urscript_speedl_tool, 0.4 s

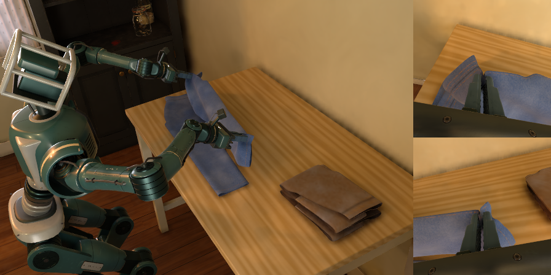R 32 889 1223, 79 48 38, 45 -2 -89, 6. L -170 891 1715, 80 47 37, 43 -2 -90, 6. Base. Camera 1834, -6 58 81, 99 10 0

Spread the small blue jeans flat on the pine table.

speedl(in_tool([-0.060, -0.001, 0.018, 0.00, 0.00, 0.00]), a=5) # right
rq_move(238) # right
speedl(in_tool([-0.051, -0.001, 0.002, 0.00, 0.00, 0.00]), a=5) # left
rq_move(238) # left
set_base([0.000, 0.000, 0.000])
